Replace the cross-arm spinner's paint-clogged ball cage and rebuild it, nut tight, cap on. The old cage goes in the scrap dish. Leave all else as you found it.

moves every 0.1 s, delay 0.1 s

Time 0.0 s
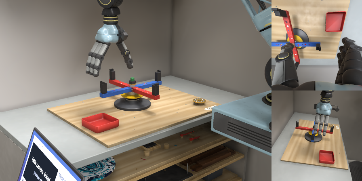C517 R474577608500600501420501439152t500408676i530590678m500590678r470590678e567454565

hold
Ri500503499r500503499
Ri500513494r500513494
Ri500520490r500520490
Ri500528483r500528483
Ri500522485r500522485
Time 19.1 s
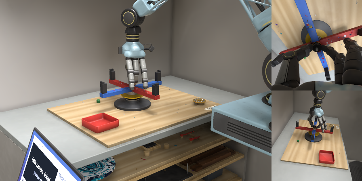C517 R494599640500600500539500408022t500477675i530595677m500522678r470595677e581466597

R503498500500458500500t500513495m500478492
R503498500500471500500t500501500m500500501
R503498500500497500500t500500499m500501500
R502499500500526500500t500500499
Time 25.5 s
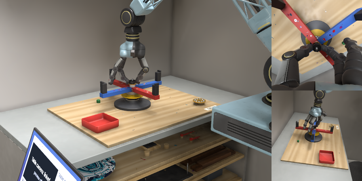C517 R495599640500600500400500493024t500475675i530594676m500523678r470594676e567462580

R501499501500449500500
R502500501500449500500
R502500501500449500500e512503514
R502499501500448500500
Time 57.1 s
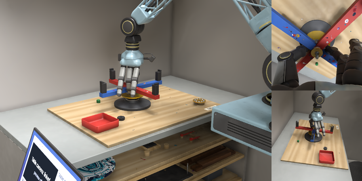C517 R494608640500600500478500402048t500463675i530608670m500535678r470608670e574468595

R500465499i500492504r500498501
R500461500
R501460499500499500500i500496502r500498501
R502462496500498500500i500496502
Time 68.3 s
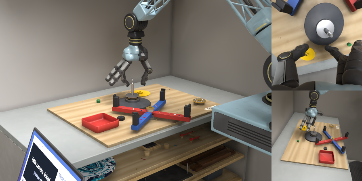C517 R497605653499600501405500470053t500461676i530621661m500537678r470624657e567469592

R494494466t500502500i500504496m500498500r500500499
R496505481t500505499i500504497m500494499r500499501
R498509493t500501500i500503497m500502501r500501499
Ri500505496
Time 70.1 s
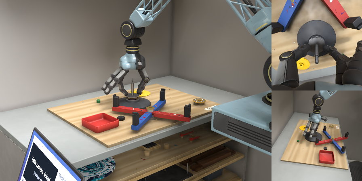C517 R495612640500600500405500470039t500468676i530625657m500531678r470625657e564467587

Rt500505500
Rt500505500
Rt500505500
Rt500503499i500499501m500494498r500499501
Rt500509497i500495505m500482495r500494505
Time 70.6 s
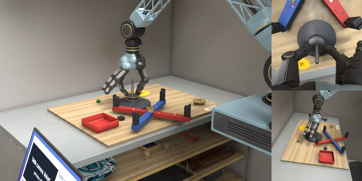C517 R495612640500600500405500470034t500474676i530625657m500531679r470625657e564467587

Rt500516494i500493506m500472490r500493506
Rt500519493i500493506m500469488r500492506
R500501500i500492506m500469488r500492506
Ri500492506r500492506
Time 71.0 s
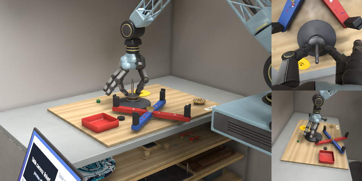C517 R495612640500600500405500470034t500473676i530618663m500530678r470617663e564467587

Ri500492506r500492505
R500496500i500492505r500492505
R500486500i500492505r500492505
R500474500i500493504r500492505
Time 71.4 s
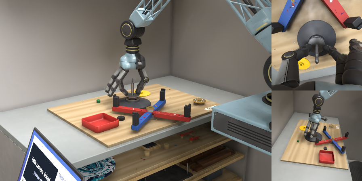C517 R495612640500600500405500470034t500473676i530608670m500530678r470607669e564467587

R500465500i500493504r500492505
R500461500i500494503r500492504
R500460500
R498460499i500496502
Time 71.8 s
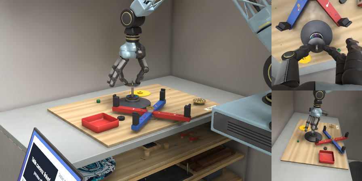C517 R495598640500600500405500470034t500473676i530600674m500530678r470598675e568462583

R494461497i500496501r500498501
R483475493
R468498487i500497501
R457521483
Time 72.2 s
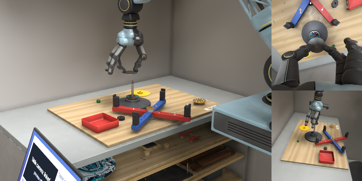C517 R490585638499600500405500470034t500473676i530595676m500530678r470595676e571458578

R455533482e464524502
R458536482
R459537482
R458539483
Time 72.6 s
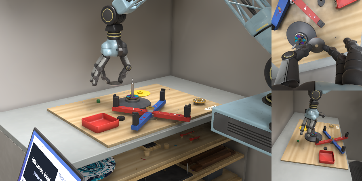C517 R473598631500600500405500470034t500473676i530594676m500530678r470595676e558467579

R459539482
R464538484
R473538488
R484534494
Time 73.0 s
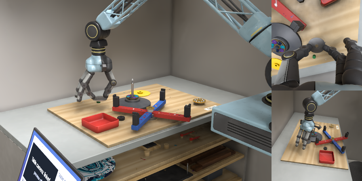C517 R457613624501600500405500470034t500473676i530594676m500530678r470595676e544479580

R494526498
R499515500t500517494i500503499m500472490r500502499
R501506500t500507497i500514493m500484495r500514492
Rt500495499i500521487m500498499r500520488
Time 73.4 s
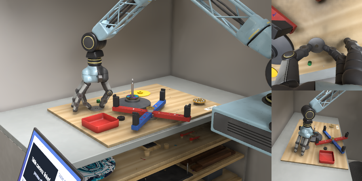C517 R455623623500600500405500470034t500473676i530596676m500530678r470596676e539486582

Rt500491500i500524484m500503500r500521487
Rt500491500i500518487m500505500r500519487
Ri500510493
Rt500497500i500504496m500502500
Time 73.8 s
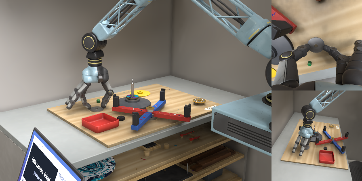C517 R455623623500600500405500470043t500466676i530622659m500532678r470622660e539486582

hold
Ri500502498
R501498500t500498500m500502500
R501490500
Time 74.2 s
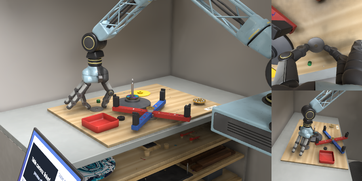C517 R455623623500600500405500470046t500464676i530621660m500534678r470624658e539486582

R503479501
R510465505500501500500t500496500m500505500
R521457509500502500500t500493500m500508500
R531455513500503500500t500490500m500510500
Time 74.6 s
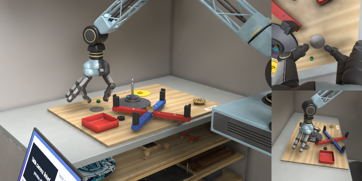C517 R457613625500600500404500471053t500461676i530623658m500537678r470624658e542481581

R538458515499504500500t500491500m500508500
R541462517499504500500
R543464518499504501500
R545466519500504501500
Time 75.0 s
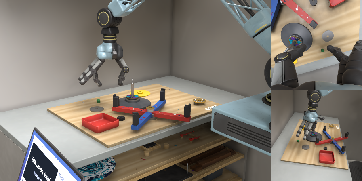C517 R472597631499600500403499476070t500452676i530623658m500546678r470624658e555469579

R546472519500504500500
R544492518499504500500
R539516516499504500500
R526538512
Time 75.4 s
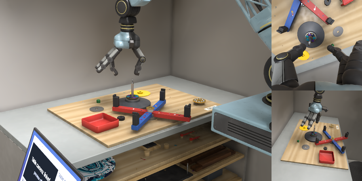C517 R490590638497600500402497481071t500451676i530623658m500546678r470624658e569459578

R512546506
R502542501
R501530500
R501514500
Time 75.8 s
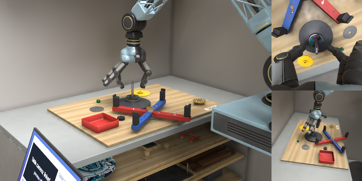C517 R494606640498600499402497482072t500451676i530623658m500546678r470624658e567464584

R500504500
R500500500500501500500
hold
R500500500
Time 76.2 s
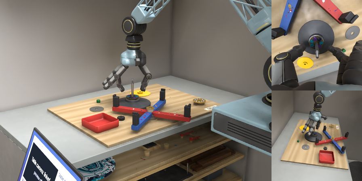C517 R495608640498600499401497483072t500451676i530623658m500546678r470624658e566465585

hold
hold
R500510500
R500520500t500502500i500501499m500498500
R500524500t500505500m500495500
